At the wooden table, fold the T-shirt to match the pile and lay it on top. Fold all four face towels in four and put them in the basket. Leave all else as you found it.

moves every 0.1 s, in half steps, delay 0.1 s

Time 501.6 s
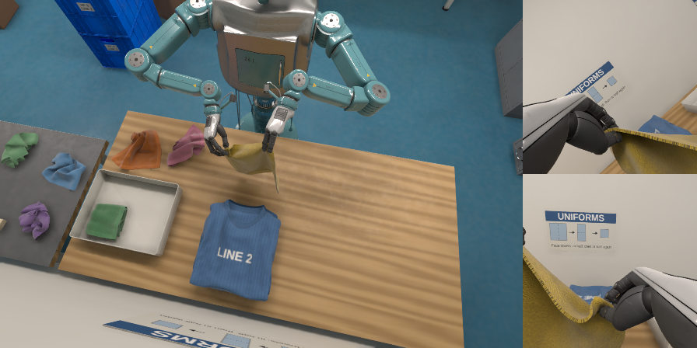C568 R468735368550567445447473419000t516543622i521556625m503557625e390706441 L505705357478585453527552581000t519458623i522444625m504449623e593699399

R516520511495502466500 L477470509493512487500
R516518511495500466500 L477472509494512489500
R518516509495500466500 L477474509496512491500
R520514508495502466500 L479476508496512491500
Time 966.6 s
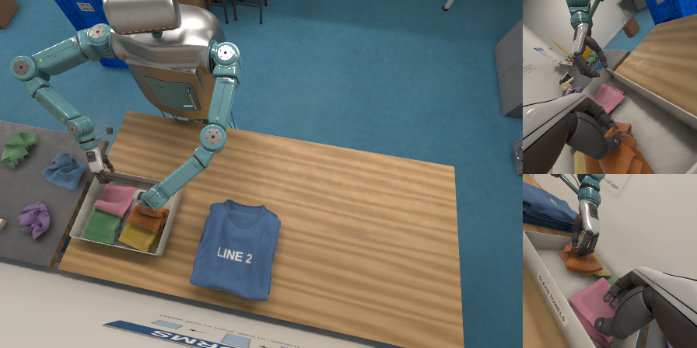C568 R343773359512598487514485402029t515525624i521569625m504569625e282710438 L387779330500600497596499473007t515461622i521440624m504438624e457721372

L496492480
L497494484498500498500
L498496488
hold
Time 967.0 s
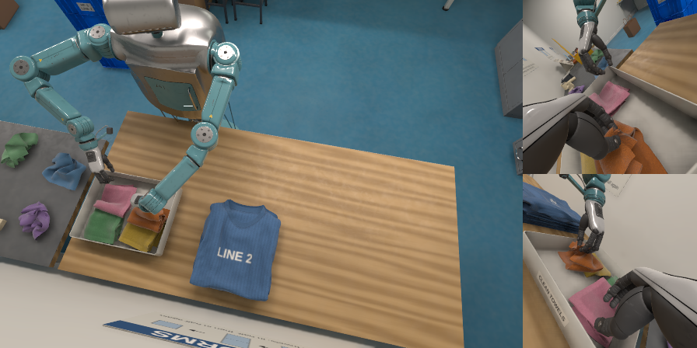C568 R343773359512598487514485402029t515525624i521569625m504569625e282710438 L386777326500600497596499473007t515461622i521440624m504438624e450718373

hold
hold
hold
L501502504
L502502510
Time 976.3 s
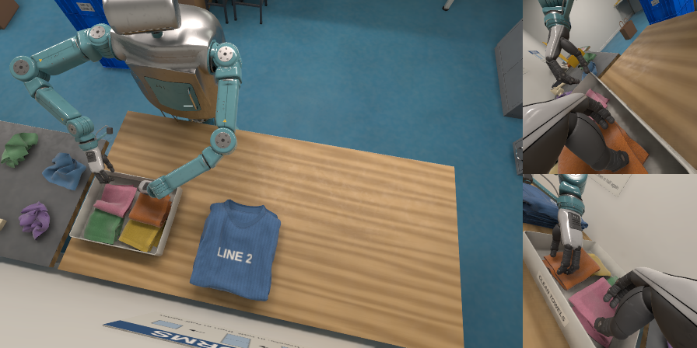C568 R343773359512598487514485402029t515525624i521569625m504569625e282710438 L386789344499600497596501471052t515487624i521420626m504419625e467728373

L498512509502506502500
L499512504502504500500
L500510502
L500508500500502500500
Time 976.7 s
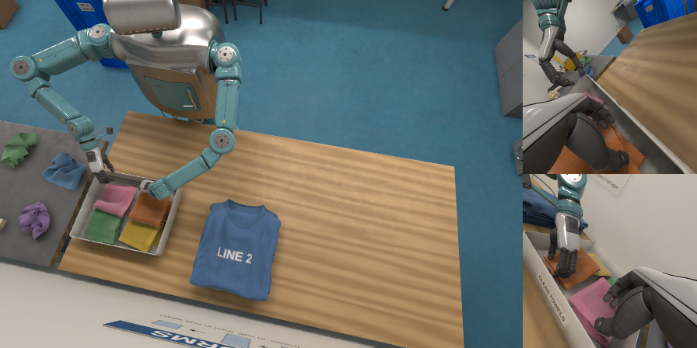C568 R343773359512598487514485402029t515525624i521569625m504569625e282710438 L385792345498600499594501467052t515487624i521420626m504419625e465729374

hold
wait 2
L500502500
L500504500
L500508500
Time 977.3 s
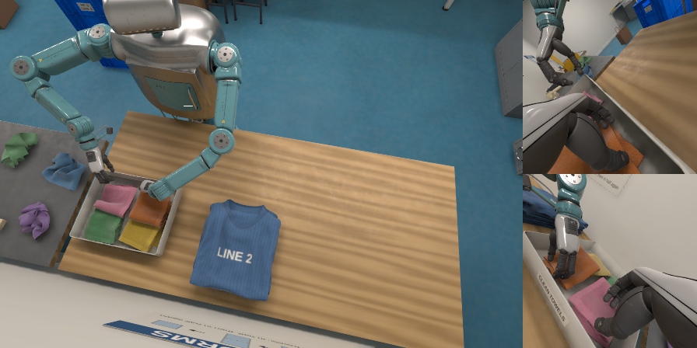C568 R343773359512598487514485402029t515525624i521569625m504569625e282710438 L385793345498600499594501466052t515487624i521420626m504419625e465730375

L500510500
L500510500
L500512500t501500500
L500514502
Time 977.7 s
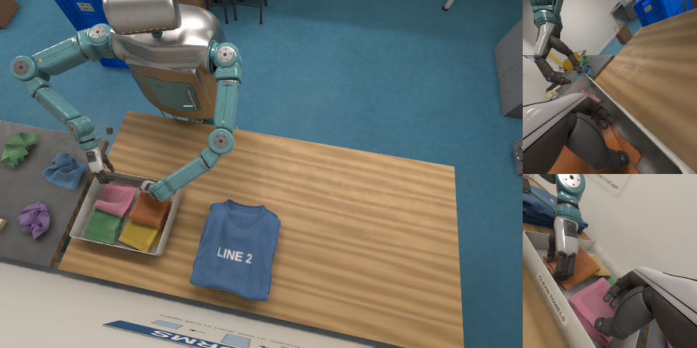C568 R343773359512598487514485402029t515525624i521569625m504569625e282710438 L385794345498600499594501466052t514487624i521420626m504419625e464731375

L500500500
hold
hold
Lm501500501
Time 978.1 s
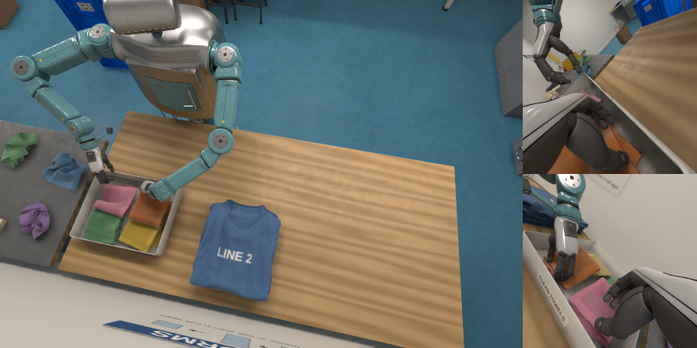C568 R343773359512598487514485402029t515525624i521569625m504569625e282710438 L385794345498600499594501466052t515487624i521420626m504420625e464731375

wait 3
L500504502
L500506502
hold
L500506502m499500500
Lt501499500
Li500501500m499501500
L502508500t501496500i500503500m500502500
Lt501488499i499508499m500504499
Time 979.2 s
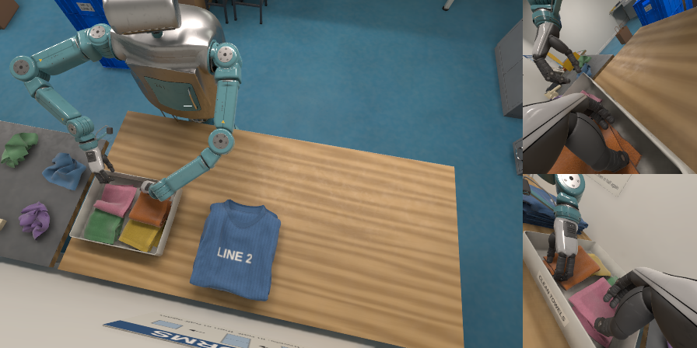C568 R343773359512598487514485402029t515525624i521569625m504569625e282710438 L385795346498600499594501466052t515487624i521420626m504420625e464731375

Lt501481497i499512498m500507498
L500506502t501480497i499512498m500508499
L500506502500498500500t501483497i500510498m500508499
Lt501493499i500505500
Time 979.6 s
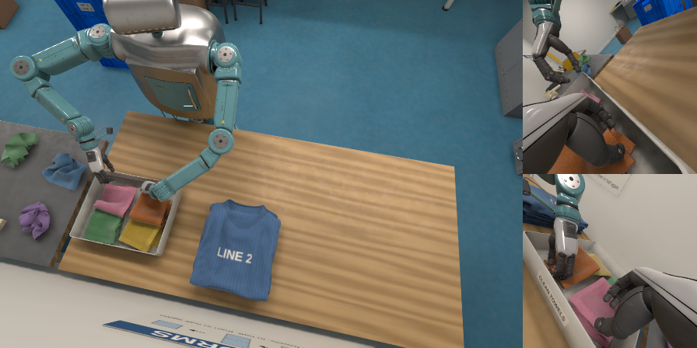C568 R343773359512598487514485402029t515525624i521569625m504569625e282710438 L385795345498600499594501466028t515472622i520431624m504426624e464731375

Li500503500m500505500
L500506500t500502501i500500501
Lt500504502m500503501
L502508500t500505502i500498501
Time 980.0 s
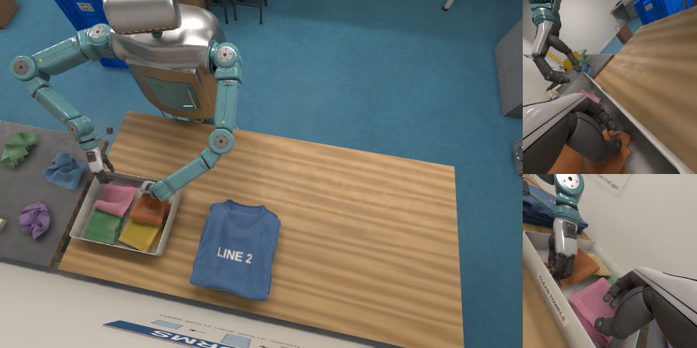C568 R343773359512598487514485402029t515525624i521569625m504569625e282710438 L385795346498600498594502467016t516465621i520436624m504432624e464732375

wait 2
Lt499505502
Lt499507502i501498501m500499501
Lt499508502i501496501m500497501
Lt499508501
L504508499t500509501m500496501
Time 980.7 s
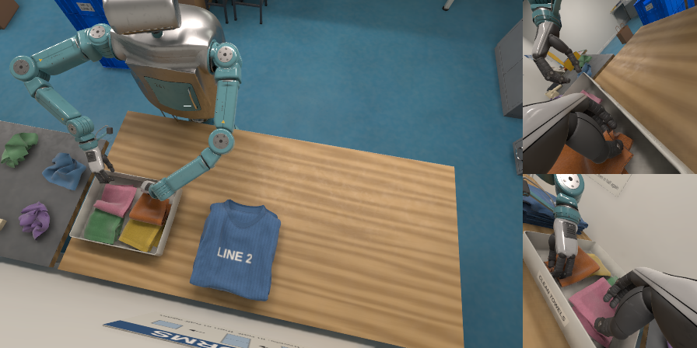C568 R343772359512598487514485402029t515525624i521569625m504569625e282710438 L385795346498600498594502467022t515469623i521432625m504433625e464732375

Lt500509501
Lt500509501m500496501
Lt500506501i500501500m500498501
Lt500499500i500503499m500500501
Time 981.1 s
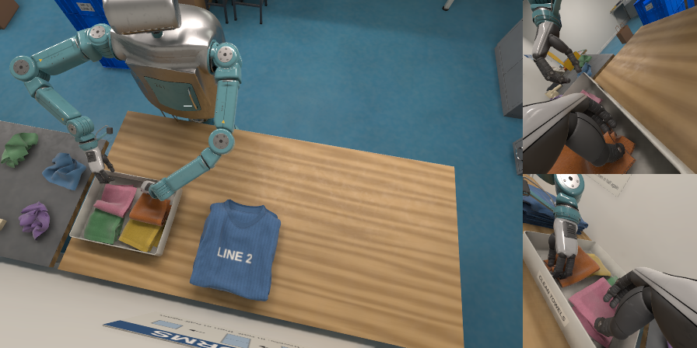C568 R343772359512598487514485402029t515525624i521569625m504569625e282710438 L385795346498600498594502467029t515475624i521431626m504431625e464731375

Lt501490498i499508498m500503499
Lt502482496i499512497m500505499
Lt502482495i499511497m500506498
Lt501487497m500505499
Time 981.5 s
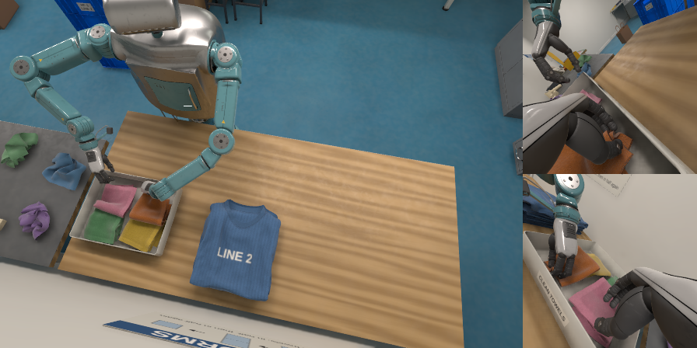C568 R343773359512598487514485402029t515525624i521569625m504569625e282710438 L385795345498600498594501467013t516465622i521440623m504434624e464732375

Lt501492498i500505499m500505500
hold
Lt501492498i500506499m501505500
L502508500t501491497i500507498m501505499
Lm500506499
Lt501490497i500508498
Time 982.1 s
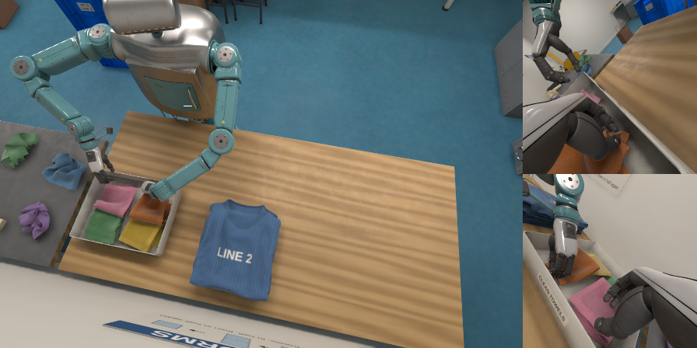C568 R343772359512598486514485402029t515525624i521569625m504569625e282710438 L385795345497600498594502467005t516461621i521442624m504437624e464732375

hold
Li499508497m500506498
Lt501488496i499509497
hold
hold
Lm501506499
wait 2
L500500500500500500500t501487495i500510496m500507498
L502498500
L502496500502500498500
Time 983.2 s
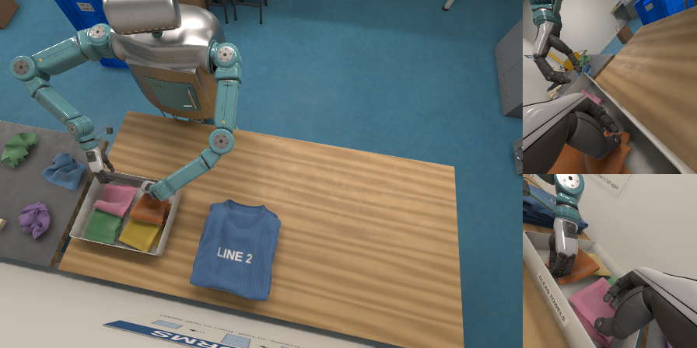C568 R343773359512598487514485402029t515525624i521569625m504569625e282710438 L385795345497600498594502467004t516461622i521443624m504440625e464732375

L504486499
L502474500500502498500
L502466498
L500466498
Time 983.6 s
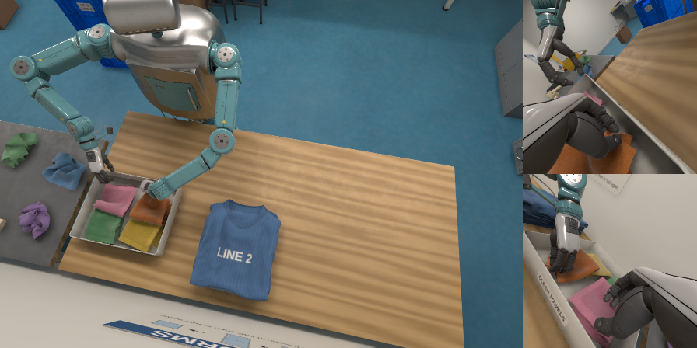C568 R343772359512598487514485402029t515525624i521569625m504569625e282710438 L386791345499600498594501466003t517461622i522443624m504441625e465730374

L500468498
L500468498
L499468494
L498468492
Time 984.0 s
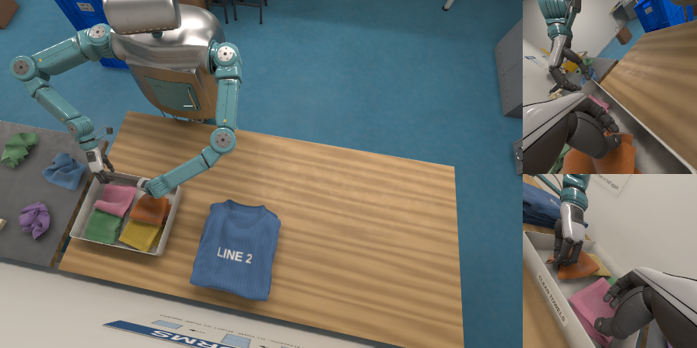C568 R343772359512598487514485402029t515525624i521569625m504569625e282710438 L386784345499600498594501466003t517461622i522443624m504441625e466727373

L498468492
L498470492
L498470488
L497470486
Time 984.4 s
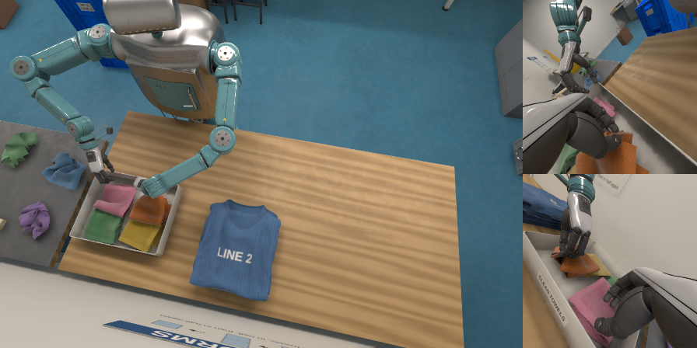C568 R343773359512598487514485402029t515525624i521569625m504569625e282710438 L385777343499600498594501466003t517461622i522443624m504441625e466724372

L497472486
L497474484
L497476484
L497480484e487480496
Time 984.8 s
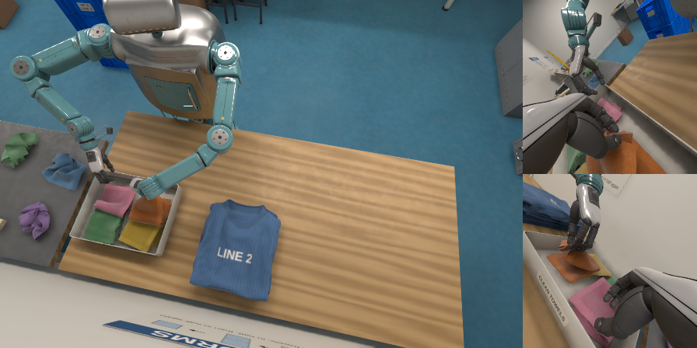C568 R343773359512598487514485402029t515525624i521569625m504569625e282710438 L385771340499600499594501466003t517461622i522443624m504441625e464720371

L498486488
L498488490
hold
hold
